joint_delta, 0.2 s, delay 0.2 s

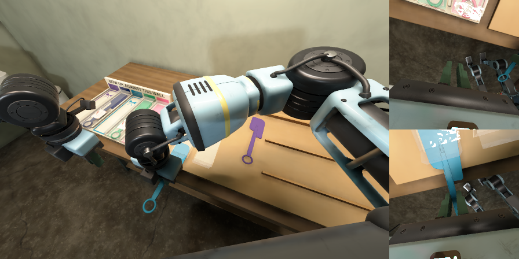R joints 128 4 -102 104 -87 77 -50, 394 55 27, 0 0 -100, -51 -86 0, 13. L joints 145 51 -114 120 99 -78 34, 451 236 79, 0 0 -100, -50 -86 0, 14. Torso joints 319. Base. Head -8 49. Camera 219 -11 437, 65 -9 -75, -14 -99 0

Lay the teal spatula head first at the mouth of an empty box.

R500520490478490506459514 B500500500
